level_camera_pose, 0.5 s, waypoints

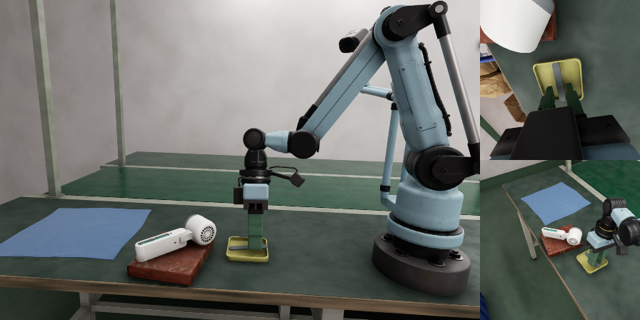R 41 282 546, 2 98 -21, 5 21 98, 25. Camera 306, 1 19 98, 100 -3 0
R510571387502598479505521598025

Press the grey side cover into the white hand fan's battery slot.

R507571386510599499505500600025
